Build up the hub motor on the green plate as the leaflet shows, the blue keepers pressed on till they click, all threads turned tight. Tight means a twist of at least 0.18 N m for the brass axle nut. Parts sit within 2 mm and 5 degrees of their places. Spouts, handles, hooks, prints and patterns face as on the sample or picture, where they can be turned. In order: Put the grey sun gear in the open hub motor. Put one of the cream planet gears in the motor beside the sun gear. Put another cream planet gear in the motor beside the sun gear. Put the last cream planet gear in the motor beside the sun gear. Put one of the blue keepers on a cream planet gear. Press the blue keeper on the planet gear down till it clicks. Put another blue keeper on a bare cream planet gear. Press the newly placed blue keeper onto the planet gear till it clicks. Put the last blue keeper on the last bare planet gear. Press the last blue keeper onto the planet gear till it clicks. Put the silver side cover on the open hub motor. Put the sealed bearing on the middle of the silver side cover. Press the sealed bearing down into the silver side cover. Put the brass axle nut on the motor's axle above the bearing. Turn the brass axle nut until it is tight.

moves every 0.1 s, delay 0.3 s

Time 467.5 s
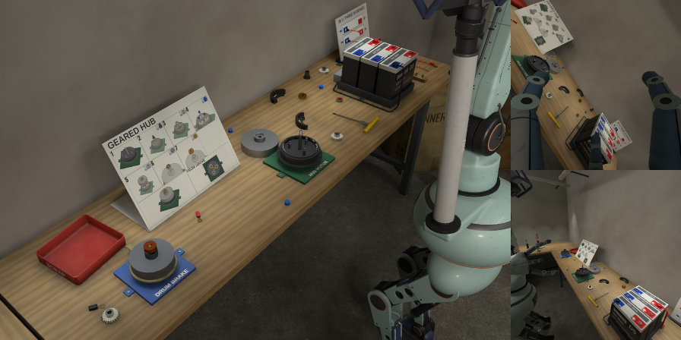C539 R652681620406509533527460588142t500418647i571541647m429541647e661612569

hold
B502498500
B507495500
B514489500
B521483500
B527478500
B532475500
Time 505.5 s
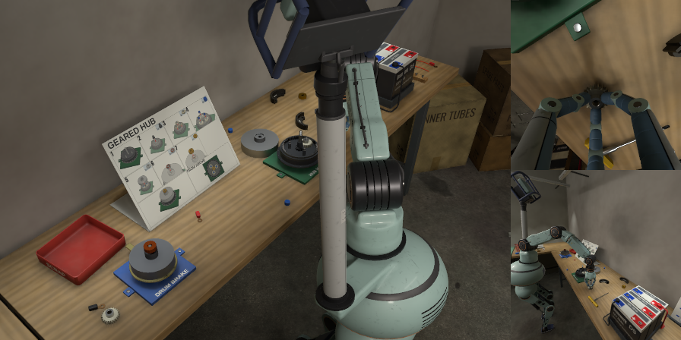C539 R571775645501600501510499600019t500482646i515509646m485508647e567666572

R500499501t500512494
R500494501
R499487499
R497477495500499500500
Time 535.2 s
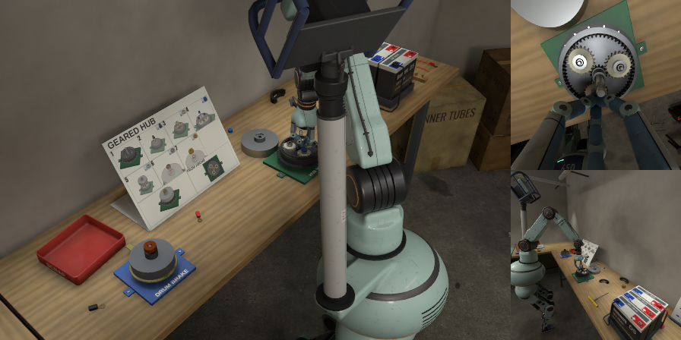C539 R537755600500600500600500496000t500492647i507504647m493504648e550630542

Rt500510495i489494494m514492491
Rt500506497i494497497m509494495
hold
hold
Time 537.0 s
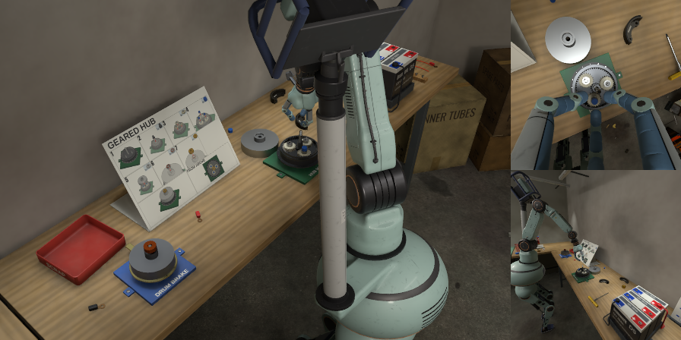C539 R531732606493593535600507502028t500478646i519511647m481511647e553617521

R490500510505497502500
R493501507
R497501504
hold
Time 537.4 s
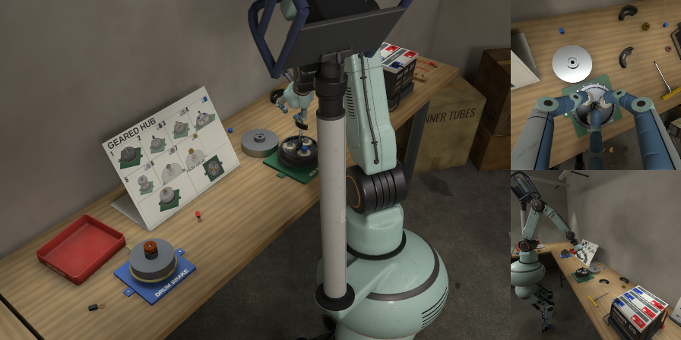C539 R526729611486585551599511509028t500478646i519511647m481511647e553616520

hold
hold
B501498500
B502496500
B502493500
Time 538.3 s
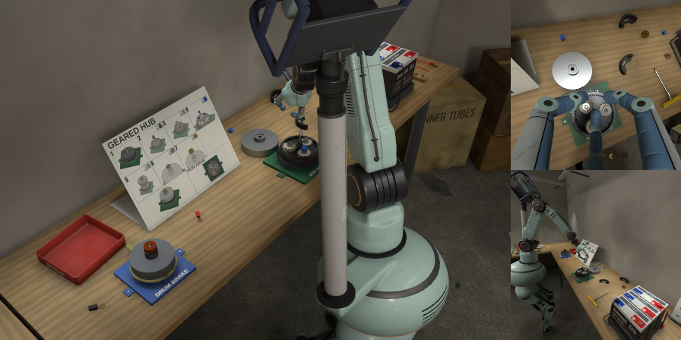C539 R525729615484584552599512510028t500478646i519511647m481511647e553617523

B508479500
B509477500
B510474500
B511472500
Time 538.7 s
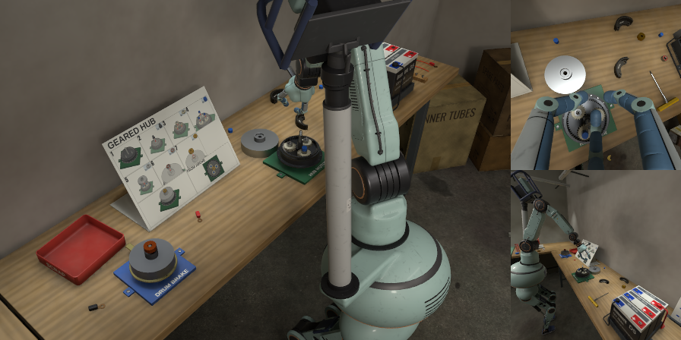C539 R528729622484584552599513510028t500478646i519511647m481511647e556617529

B511470500
B512469499
B512467499
B513465500
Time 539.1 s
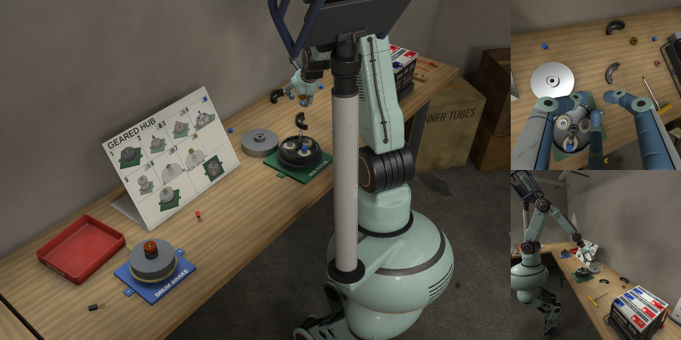C539 R533729632484584552599513510028t500478646i519511647m481511647e561617540

B514464500
B514463500
B514462500
B514461500
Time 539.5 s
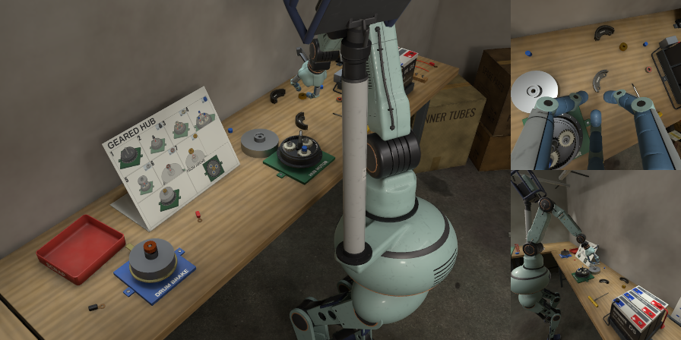C539 R540729648484584552599513510028t500478646i519511647m481511647e568617554

B515461500
B515461500
B515461500
B514461500
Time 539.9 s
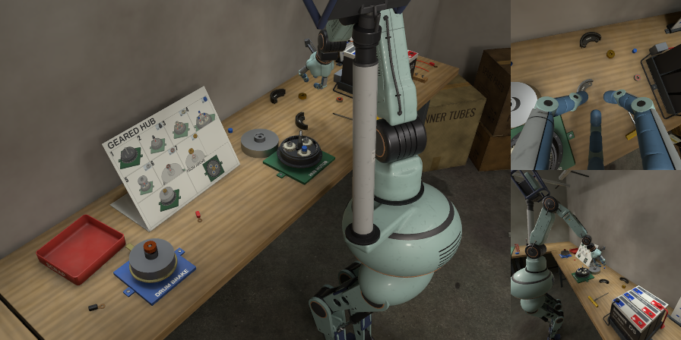C539 R547729662484584552599513510028t500478646i519511647m481511647e575617570

B514461499
B514463499
B514464500
B514464500
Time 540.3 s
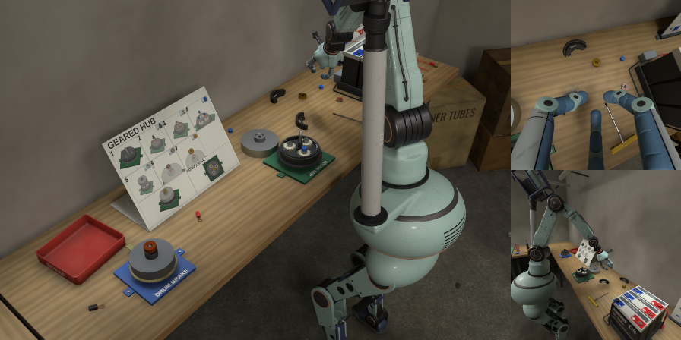C539 R556729681484584552599513510028t500478646i519511647m481511647e583617587

B513465500
B512467500
B512469500
B511471500
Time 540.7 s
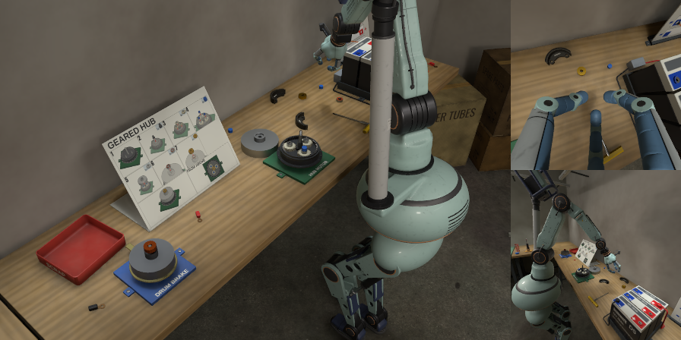C539 R563729697484584552599513510028t500478646i519511647m481511647e591617603

B510473500
B510475500
B509477500
B508479500
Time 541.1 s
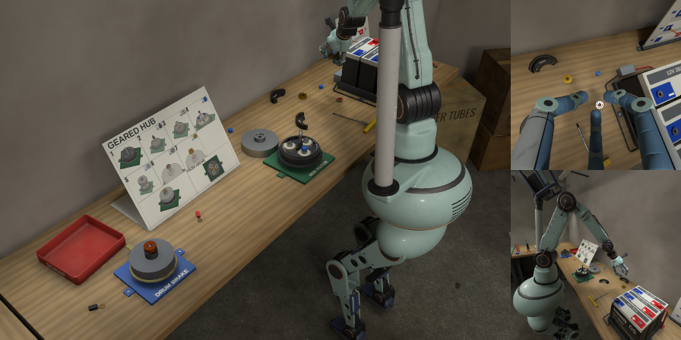C539 R569729710484584552599513510028t500478646i519511647m481511647e597617616

B507482500
B506485500
B504488500
B503491500
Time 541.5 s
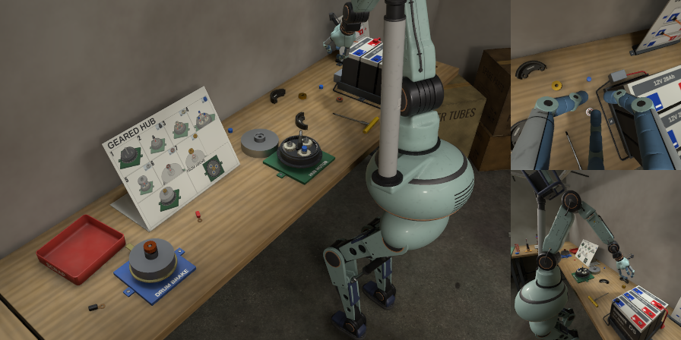C539 R573729719484584552599513510028t500478646i519511647m481511647e601617626

B503493500
hold
B500499500
hold
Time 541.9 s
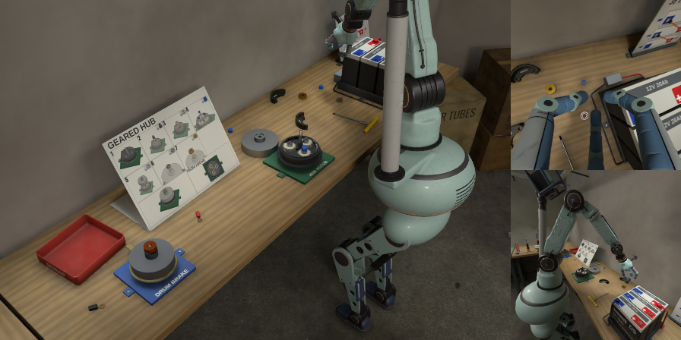C539 R576729724484584552599513510028t500478646i519511647m481511647e604617632

hold
hold
hold
hold
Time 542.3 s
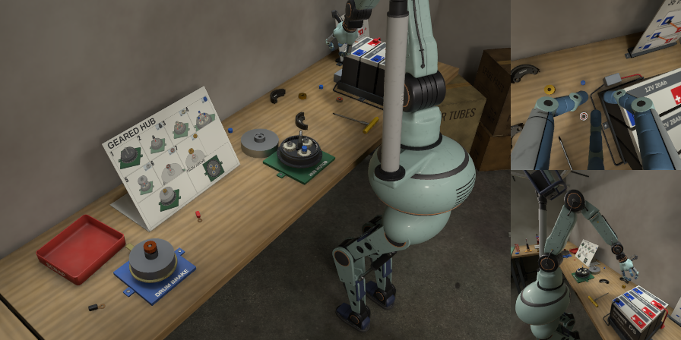C539 R576729724484584552599513510028t500478646i519511647m481511647e604617633

hold
R496502504499499500500
R492504508498498499500
R488508511495498497500
R486511512492497496500
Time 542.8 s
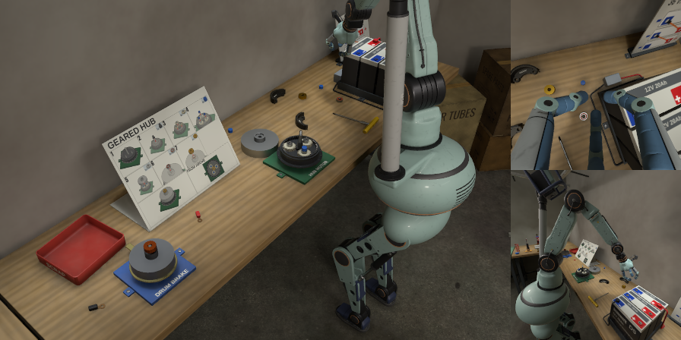C539 R576729725484584552599513510028t500478646i519511647m481511647e604617633

R485515512489497495500
R485518511486497494500
R487521510484497494500
R488524509484497495500
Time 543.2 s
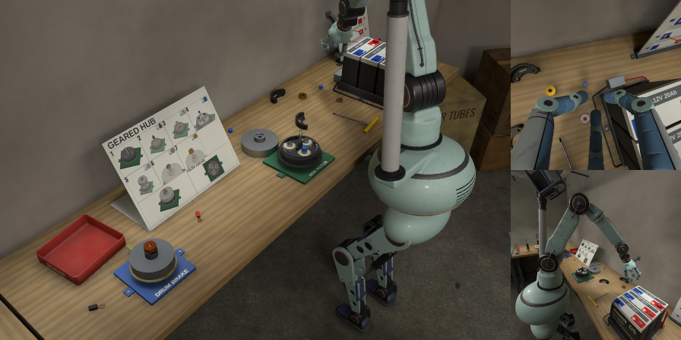C539 R572732729486588545599509512028t500478646i519511647m481511647e601621639

R489528508484498495500
R491532508484498495500
R493536507487498497500
R495537506490499498500
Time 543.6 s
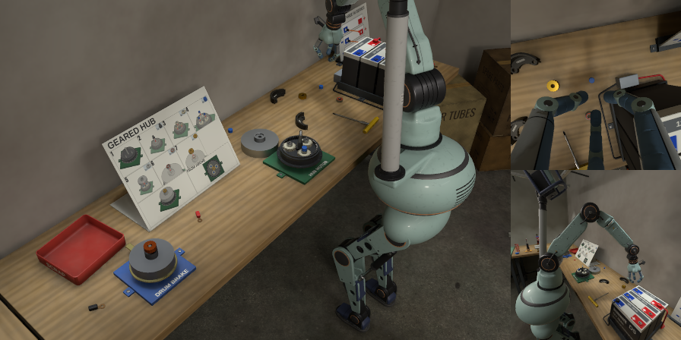C539 R566742732493597523599503515028t500478646i519511647m481511647e595631652

R497532503494500499500
R498526501497500499500
R500517501499500500500
R500510501
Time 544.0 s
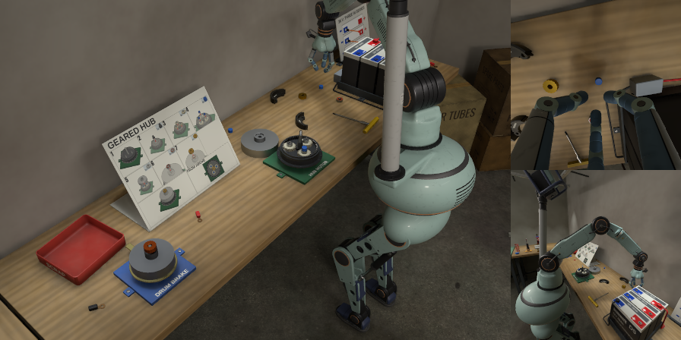C539 R563755735499600505598500518028t500478646i519511647m481511647e590647666

R500505500
hold
hold
hold
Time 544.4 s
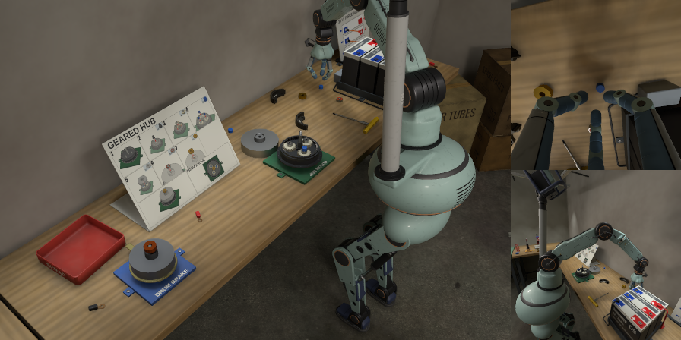C539 R562765735500600500598500518028t500478646i519511647m481511647e589653670

hold
R501505501
R503511501
R504518502
R505521503
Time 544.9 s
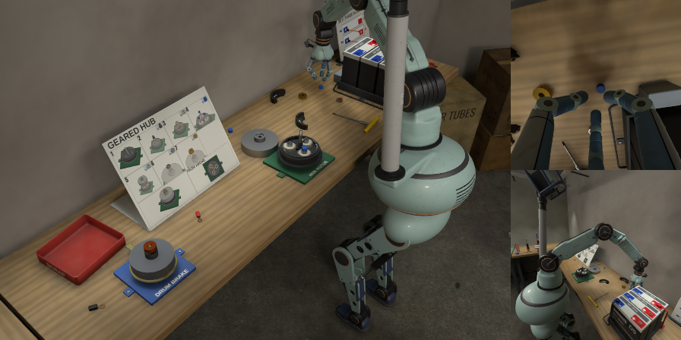C539 R562766735500600500598500517028t500478646i519511647m481511647e589654670

R503519502
R501515501t500505500i496497500m505497500
R500511500500500500500
R500507500t500505500i496497500m505497500
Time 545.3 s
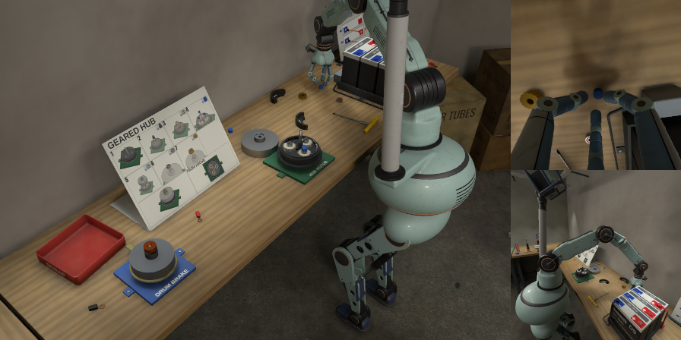C539 R563771736500600500598500517028t500478646i519511647m481511647e589658672

Rt500504500i496498500m504498500
Rt500503499i496498498m505497498
Rt500507497i490495495m510495495
Rt500510495i486492492m514492492
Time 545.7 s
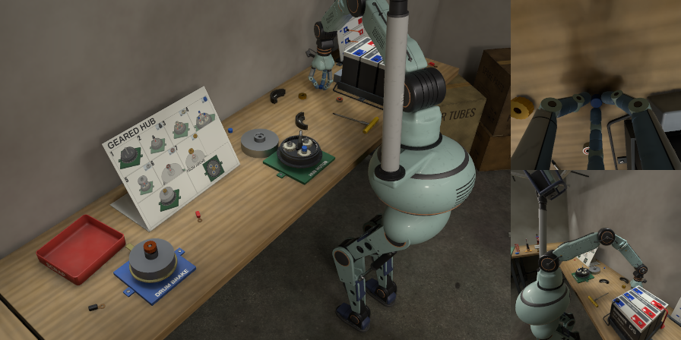C539 R564777736500600500598500517020t500482646i516509647m485509647e588661674

R500501500m512493493
Ri488493493
R500500500
R500495500
